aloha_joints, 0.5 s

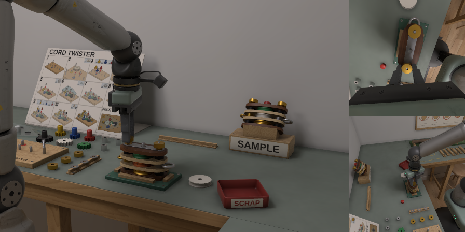R joints 5 0 -7 119 0 61 -119, 400 -79 107, 0 0 -100, -96 -28 0, 26. Torso joints 361. Camera -512 -651 435, 87 42 -25, 44 -90 1
[0.089, -0.006, -0.127, 2.082, -0.002, 1.066, -2.070, 0.24, 0.361]

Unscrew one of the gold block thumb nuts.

[0.087, -0.007, -0.130, 2.083, -0.002, 1.065, -2.818, 0.00, 0.361]
